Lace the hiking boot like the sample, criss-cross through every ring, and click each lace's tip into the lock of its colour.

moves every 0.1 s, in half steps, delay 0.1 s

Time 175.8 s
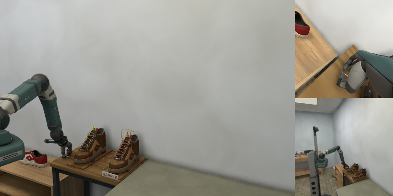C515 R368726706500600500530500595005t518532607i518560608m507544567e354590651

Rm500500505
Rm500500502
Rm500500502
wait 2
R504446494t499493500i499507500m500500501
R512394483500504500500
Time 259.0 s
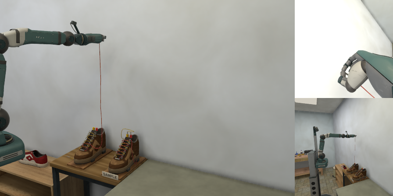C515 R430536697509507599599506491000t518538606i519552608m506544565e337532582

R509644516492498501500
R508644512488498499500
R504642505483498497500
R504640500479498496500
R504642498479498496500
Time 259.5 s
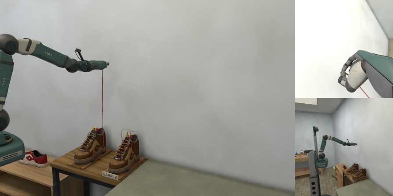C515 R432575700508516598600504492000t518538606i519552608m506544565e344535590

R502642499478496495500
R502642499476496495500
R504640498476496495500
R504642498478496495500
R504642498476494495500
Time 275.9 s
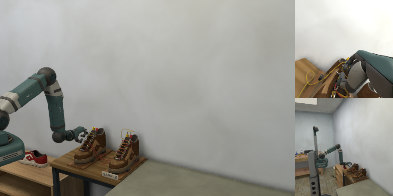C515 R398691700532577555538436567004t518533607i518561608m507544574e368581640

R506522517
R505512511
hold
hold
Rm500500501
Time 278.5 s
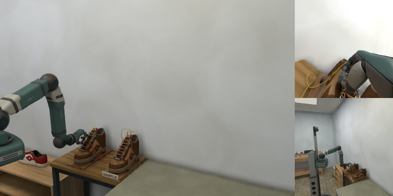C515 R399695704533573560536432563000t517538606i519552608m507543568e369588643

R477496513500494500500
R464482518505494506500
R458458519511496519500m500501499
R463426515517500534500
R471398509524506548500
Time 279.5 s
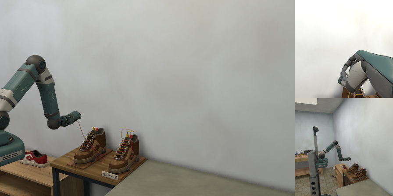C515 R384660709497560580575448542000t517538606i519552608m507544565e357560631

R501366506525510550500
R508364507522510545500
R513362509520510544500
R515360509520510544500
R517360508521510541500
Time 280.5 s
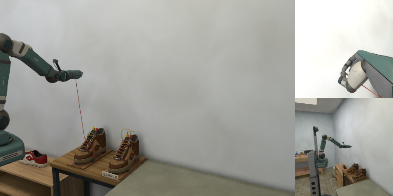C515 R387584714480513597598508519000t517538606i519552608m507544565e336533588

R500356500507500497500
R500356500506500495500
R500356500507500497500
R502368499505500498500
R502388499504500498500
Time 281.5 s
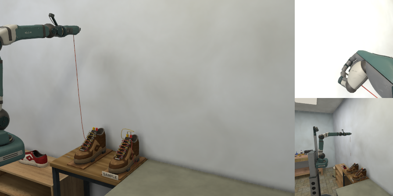C515 R387521714480506598598504520000t517538606i519552608m507544565e331532578

hold
hold
R500500500
hold
hold
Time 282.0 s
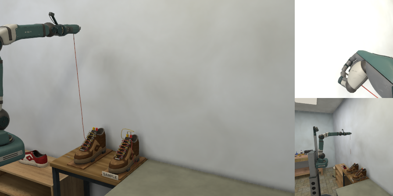C515 R387520714480505598598504520000t517538606i519552608m507544565e331532578

hold
R504558509498500501500
R511616519496500502500
R513640525496500502500
R513640523496500502500
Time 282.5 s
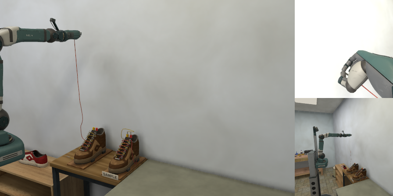C515 R388532716480506598598504519000t517538606i519552608m507544565e332532579

R511638519495500502500
R510638517494500501500
R509638516490500498500
R505636511487498495500
R501636506482498490500
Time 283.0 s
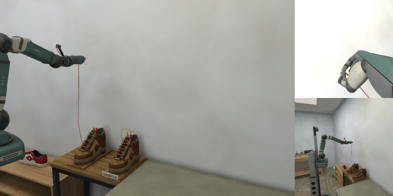C515 R391570721480512597598506519000t517538606i519552608m507544565e337534590

R499636503480496489500
R500636500479496488500
R500636500479496488500
R498636501478494490500
R498636501477494488500
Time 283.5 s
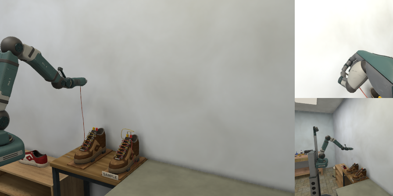C515 R391607722479531593598499522000t517538606i519552608m507544565e344539604

R496634502476492487500
R494634501473490484500
R487628499463484477500
R480618496456476470500
R475606494451470465500
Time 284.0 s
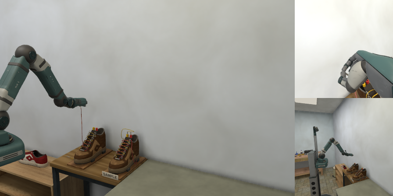C515 R389645722478556580594491532000t517538606i519552608m507544565e352550621

R473598494449464466500
R472594497451460465500
R472594495452458467500
R470598492454456470500
R467600486459456472500
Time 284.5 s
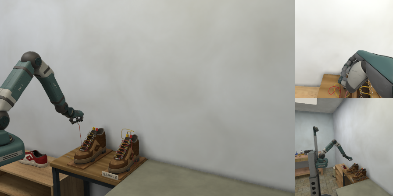C515 R382674719482591539573486567000t517538606i519552608m507544565e354559631

R467600471465460476500
R467596456474466481500
R468588444483476488500
R469582437490484492500
R470578433492486493500
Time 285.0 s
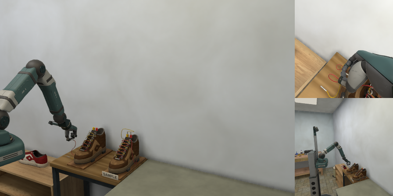C515 R374700708494600507545497589000t517538606i519552608m507544565e354570640

R470578433492486493500
R473576440495488494500
R478570451496492495500
R488554473
R496536491497498499500
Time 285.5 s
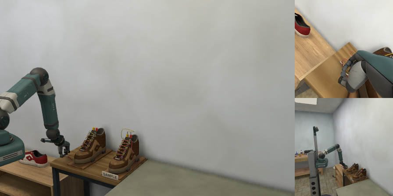C515 R367721692500600501534499594000t517538606i519552608m507544565e355582647

R499518498
R500506500500500500500
hold
hold
Rt501503499i501498499
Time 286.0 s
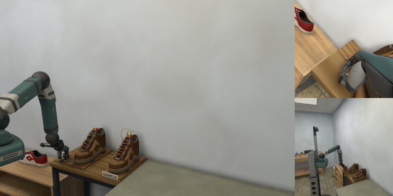C515 R367726690500600500533500594000t517538606i519552608m507544565e356586649

Rt500501500i500499500
Rt500499500i500501500
Rt500497500i499503500
Rt500495500i499505500
Rt500493500i499509499m500499503
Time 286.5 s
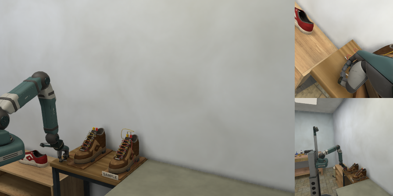C515 R367726690500600500533500594000t517536606i519554608m507544565e356586649

Rt500498500i499506500m500498504
Rm500499507
Rm500500506
Rm500500503
R502500499m500500502
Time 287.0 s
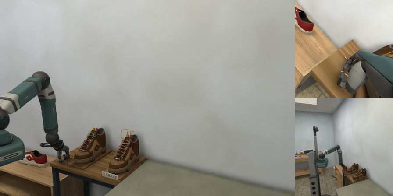C515 R367726690500600500533500594004t517533606i518561608m507543572e356586649

R507500497500502500500m500501502
R515498495500504500500
R517498494500504500500
R519500494500504500500
R519502494500504500500
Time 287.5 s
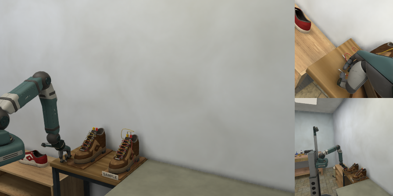C515 R370726690500600500536500593004t517533606i518561608m507544574e358586648

R517502494500504500500
R512502497
hold
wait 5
R498500501t500505500i500495500
R496500502
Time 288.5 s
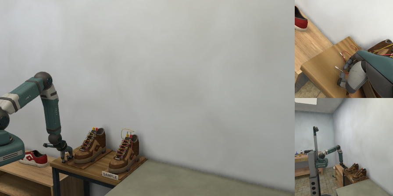C515 R373726689500600500538500593004t517533606i518560608m507544574e360586647

hold
Ri500495500
hold
Rt500501500i500496500
Rt500503500i500497500
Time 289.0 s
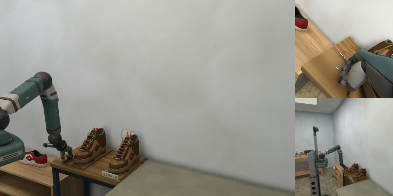C515 R372726689500600500538500593000t517538606i519554608m507544574e359586647

Rt500499500i500499500
Rt501501498i501498498m500500499
Rt501502498i501497498m500500497
Rt501503498i501496498
Rm500500497
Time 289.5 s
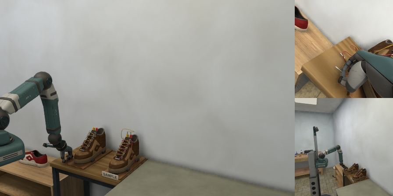C515 R372726689500600500538500593000t518538606i519552608m507544573e359586647

Rm500500497
Rm500500497
Rm500500497
hold
Rm500500497
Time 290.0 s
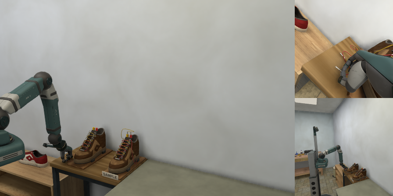C515 R372726689500600500538500593000t518538606i520552608m507544568e359586647

hold
hold
Rm500501498
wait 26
R500496500501502502500
R503464503500514511500
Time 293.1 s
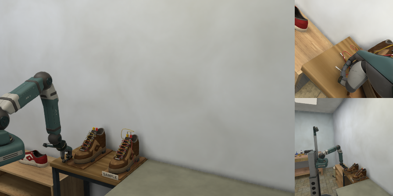C515 R372726689500600500538500592000t518538606i520552608m507545564e359586647

R509432505499530522500
R516430510500548533500
R521446517498562540500
R525458522497568543500
R525464522497570541500
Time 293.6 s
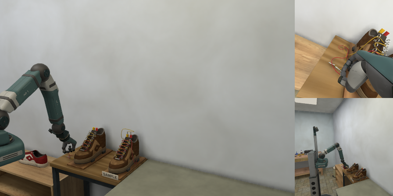C515 R375711692474596505569515571000t518538606i520552608m507545564e359575641

R524466520496572539500
R524464520495574537500
R524466520494574536500
R522464521493574534500
R522464519492576530500
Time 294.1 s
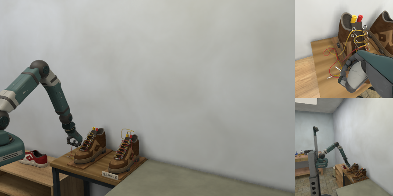C515 R380702699452583528588546513000t518538606i520552608m507545564e360570637

R520464520491576528500
R518464520488578527500
R518462520487578524500
R518464520487578519500
R519466518486578517500
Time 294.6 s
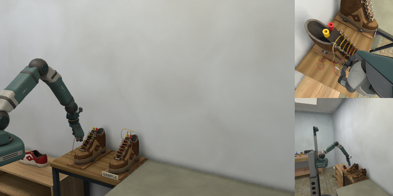C515 R385691705462576552560563451000t518538606i520552608m507545564e359567636

R520472511482578515500
R525480502482580513500
R531492491482580508500
R537502481481578506500
R546506475482574504500
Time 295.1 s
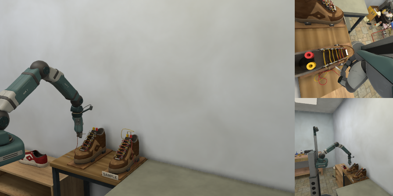C515 R393686706495583556502556417000t518538606i520552608m507545564e360570638

R548512474483564501500
R539518489491540500500
R526522504497516499500
R511516506
R503506503
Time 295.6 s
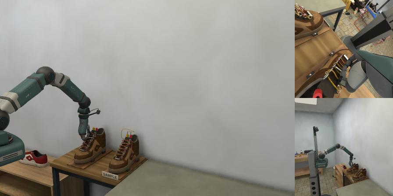C515 R404690702515588545468548418000t518538606i520552608m507545564e366578640

hold
hold
hold
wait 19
R507498497500502500500
R515498493
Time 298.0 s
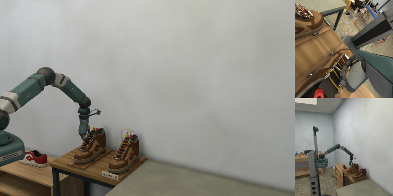C515 R404691702515588546469548418000t518538606i520552608m507545564e367579640

R516500493500504500500
R517504494
R518504496500504500500
R516504497
R510502498
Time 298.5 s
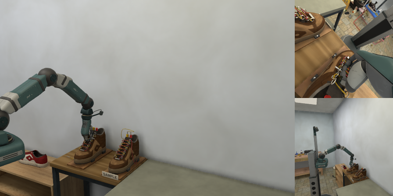C515 R409691701516588545466548419000t518538606i520552608m507545564e369580640

hold
hold
hold
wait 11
Rt500503499i500498499m500500501
Rt500499500i500503500m500499505
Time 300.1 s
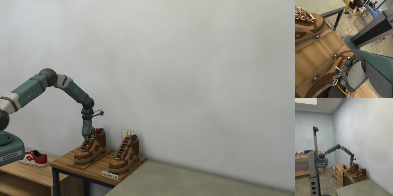C515 R409691701516588545466548419000t518538606i520552608m507545564e369581640

Rt500496501i499507500m500498508
Rt500495501i499508500m499499508
Ri499508500m499500506
Ri499506500m500500502
Ri499504500m500500501
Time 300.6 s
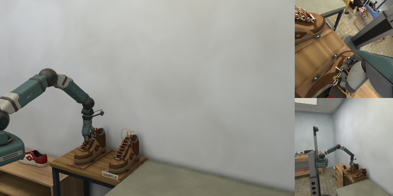C515 R410691701516588545466548419003t518533607i518560607m506543574e370581640

hold
hold
hold
hold
R499498503i500499500
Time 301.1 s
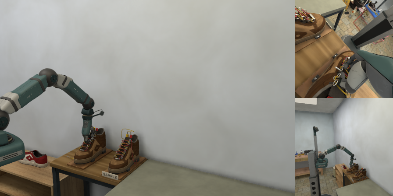C515 R410691701516588545466548419005t518533607i518563608m506543574e370581639

R499496503
Ri500498500
hold
hold
Ri500499500
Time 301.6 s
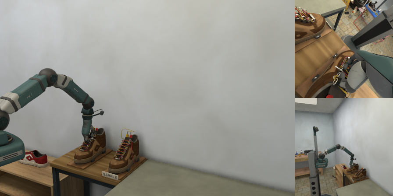C515 R409691701516588545466548419005t518533607i518562608m506543574e369581640

hold
hold
hold
hold
hold
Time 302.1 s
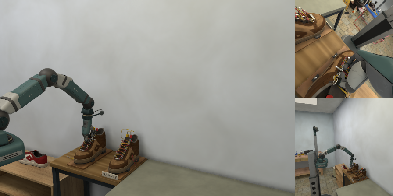C515 R409691701516588545466548419004t518533607i518561608m506543574e369581640

R499486492
R500476485498502501500
R515478484492504506500
R531490486486506508500
R531508497488506508500
